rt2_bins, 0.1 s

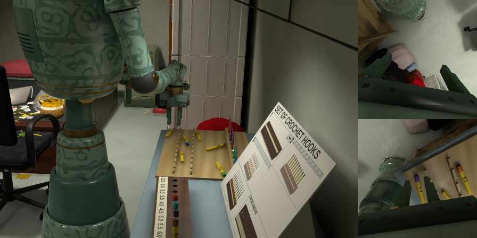R 354 -108 47, 0 0 -100, 55 -83 0, 30. L 300 211 83, 0 0 -100, 0 100 0, 110. Base. Camera -597 -1326 566, 59 74 -31, 78 -62 2

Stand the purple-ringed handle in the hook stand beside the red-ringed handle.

0 128 128 128 128 128 128 185 128 128 128 128 128 128 0 128 128 128
